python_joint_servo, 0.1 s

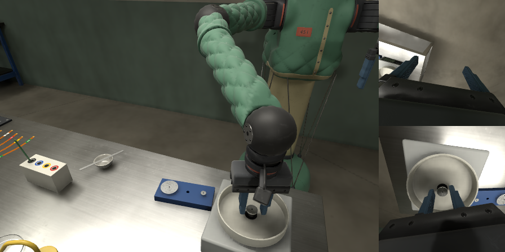R joints 95 22 -112 51 -74 77 14, 1052 -226 90, 0 0 -100, 21 -98 0, 36. L joints 100 34 -88 101 99 -96 68, 772 68 299, 0 0 -100, 0 100 0, 110. Torso joints 676. Camera 1417 -276 524, -82 -21 -53, -25 97 -1
right.servo_j([1.657, 0.380, -1.950, 0.886, -1.288, 1.349, 0.244])
right.gripper.move(0.036)
left.servo_j([1.741, 0.588, -1.529, 1.757, 1.726, -1.675, 1.179])
left.gripper.move(0.110)
torso.move(0.676)

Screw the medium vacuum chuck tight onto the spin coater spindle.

right.servo_j([1.643, 0.384, -1.917, 0.884, -1.317, 1.363, -0.224])
